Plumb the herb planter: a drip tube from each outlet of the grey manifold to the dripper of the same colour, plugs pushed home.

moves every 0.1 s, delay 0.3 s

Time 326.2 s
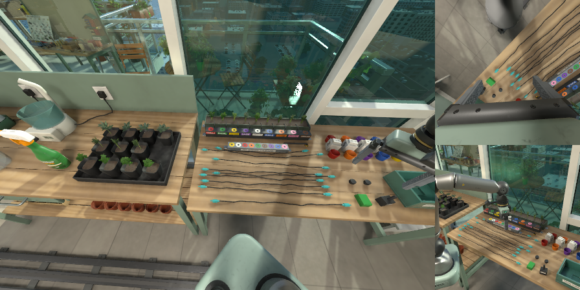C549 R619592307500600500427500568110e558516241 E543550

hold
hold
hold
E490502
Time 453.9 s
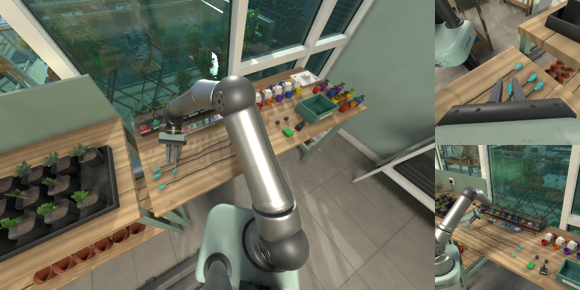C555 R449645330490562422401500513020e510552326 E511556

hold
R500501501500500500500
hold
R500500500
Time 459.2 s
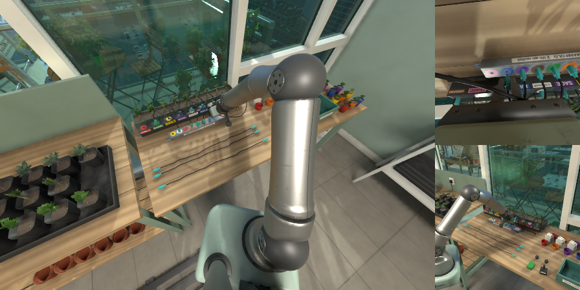C555 R498649413474582551411500455013e539539322 E511556

R501515499498500499500
R501519498496500498500
R501523497495500497500
R502520496
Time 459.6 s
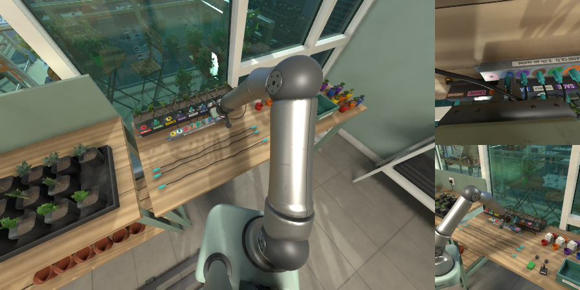C555 R498652413474582551411500455013e539541324 E511556

R502518496
R501509498498501500500
R500499499500501501500
R500497500500500501500
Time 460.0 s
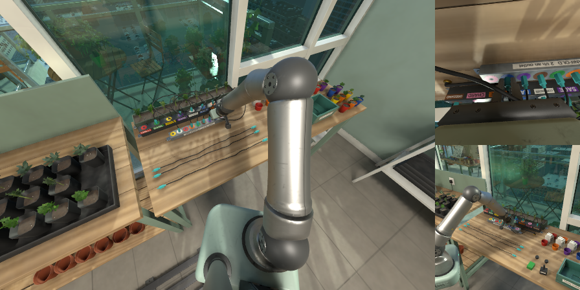C555 R498654414475583551411501454013e538542325 E511556

hold
hold
R500500500500500500500
hold
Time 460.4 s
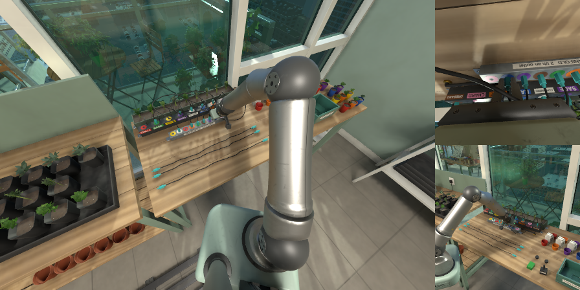C555 R498653413474582551411500455013e539541324 E511556

hold
hold
R500500500500500500510
hold
hold
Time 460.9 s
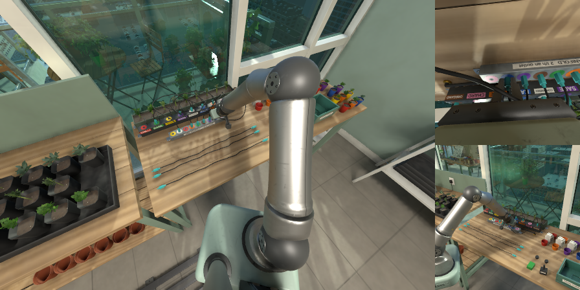C555 R498653413474582550411500454013e539541324 E511556

hold
R500500499
R501495497501500500500
R503487493501501500500
R505476484497504499500
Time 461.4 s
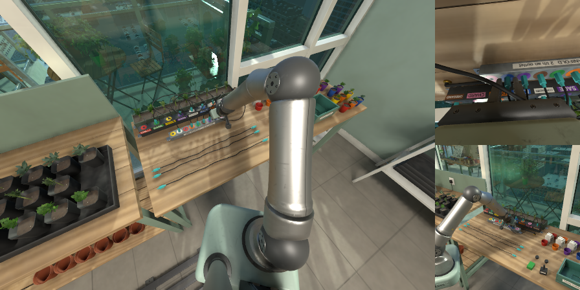C555 R498653413474582551411500454023e539541324 E511556

R505466474492509497500
R498463465486514495500
R489465458481519494500
R477474456478523494500
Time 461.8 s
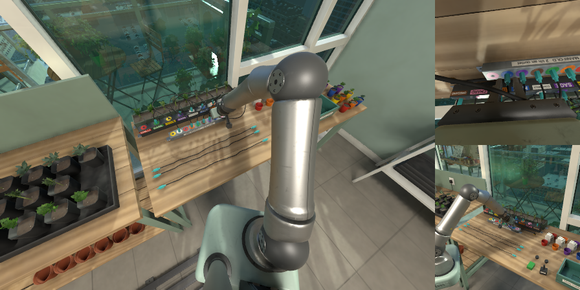C555 R499648409476583550410500457023e538536318 E511556

R466484455477524496500
R459494456476523498500
R455499457476523500500
R450498454476522502500
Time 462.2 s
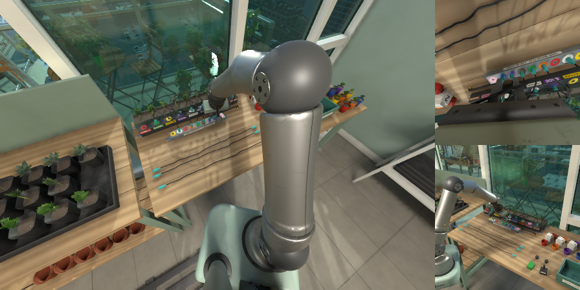C555 R495633392493595531401499483023e524527303 E511556

R444494446476521505500
R500496495501500500500 B500500500
R497497495
R493496492
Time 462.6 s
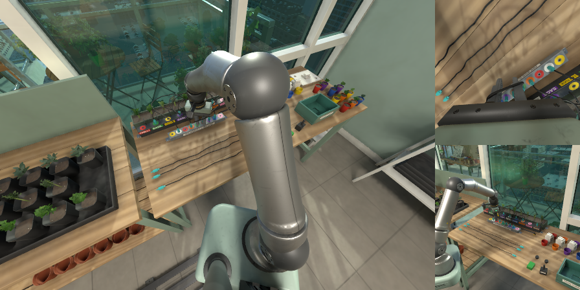C556 R479634377500600499402500518022e514532304 E511556

hold
hold
hold
R494497493
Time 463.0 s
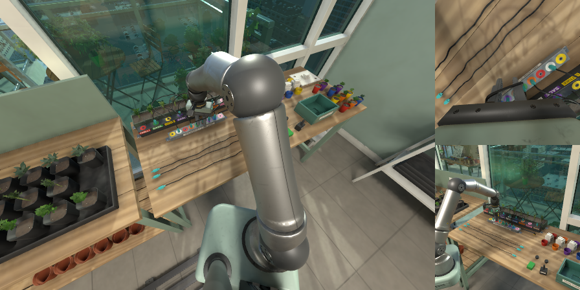C555 R481635380500600498402500518022e514533307 E511556

hold
R495497494
hold
R495497495
R496498496
R496498496
R496498496
R497499497
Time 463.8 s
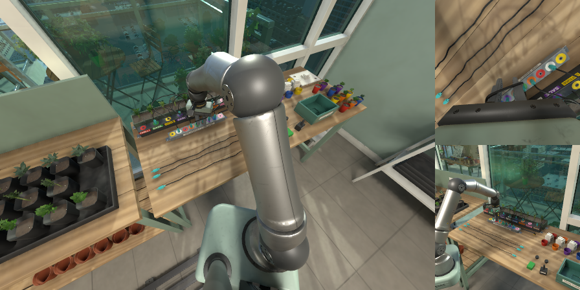C555 R481635380499600498402500518022e514534308 E511556

R498498498
R501497501
R508494507
R518491517
R527486526
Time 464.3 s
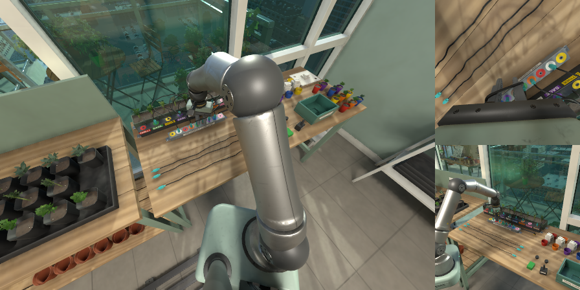C555 R481635381499600498402500518022e514534309 E511556

R533479531500500500497
R531469528500500500500
R523459519
R514455510
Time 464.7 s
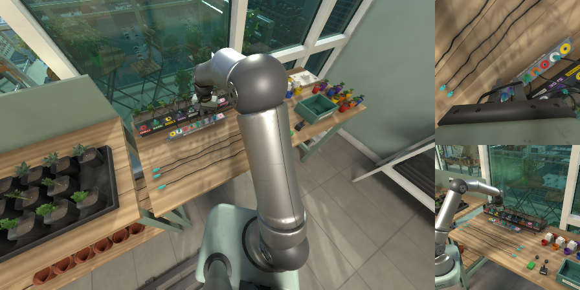C555 R489631388500600499402500518023e518535311 E511556

R507459504
R504468501
R502479500500500499503
R501490500
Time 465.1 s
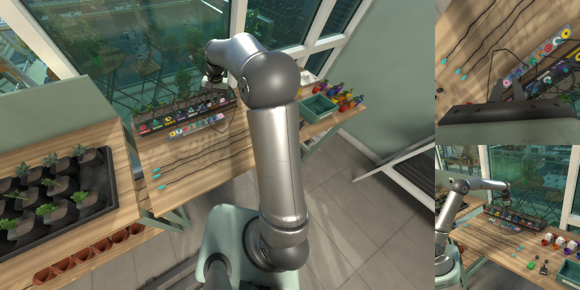C555 R499614397499600499402500518020e523534313 E511556

R499497500500500500500
hold
hold
hold
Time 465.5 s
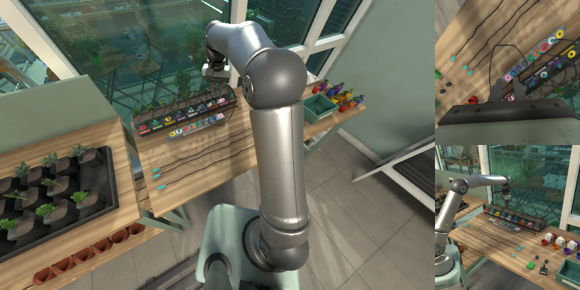C555 R500604397500600499402501518023e524533311 E511556

hold
hold
hold
hold
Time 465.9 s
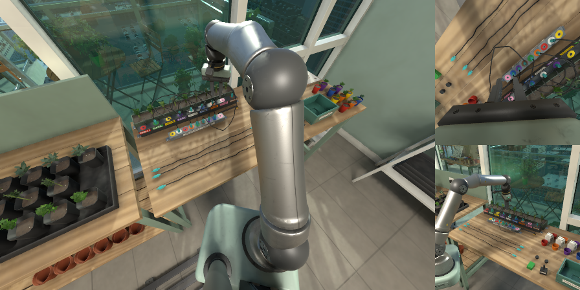C555 R500604397500600499402500518023e524533311 E511556

hold
R497501495499501500500
R492502488497503501500
R482503475494506502500
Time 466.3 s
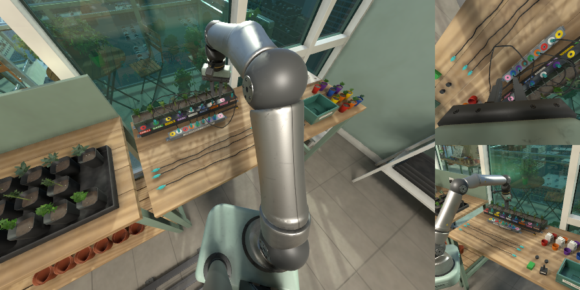C555 R500604397500600499402500518023e524533311 E511556

R473505463491509502500
R466506454489511503500
R463508450488513504500
R462507448487513505500
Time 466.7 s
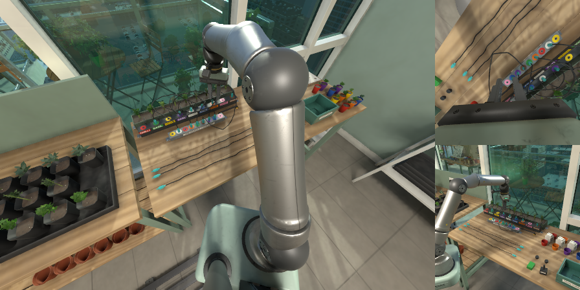C555 R496605391498600494403500523023e523531309 E511556

R462507447487513506500
R463508448488513507500
R463508448488513507500
R463507448488513507500
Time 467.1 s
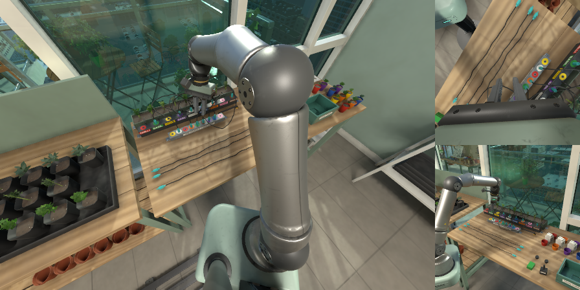C555 R480608370490597478409500541023e520528302 E511556

R462507448489513508500
R463508448490513509500
R463510449490513509500
R465515452491512510500
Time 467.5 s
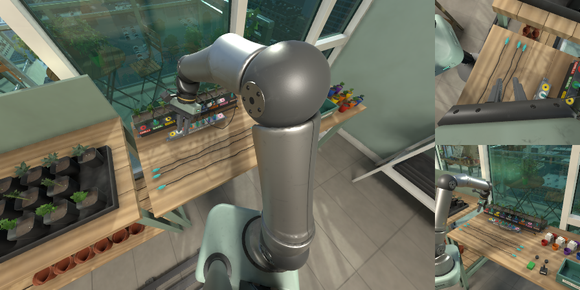C555 R463612346474590464419500559023e520524295 E511556

R467522455491512510500
R473532463492513510500e492504503
R479543472493512511500e487510514
R487551483493512511500
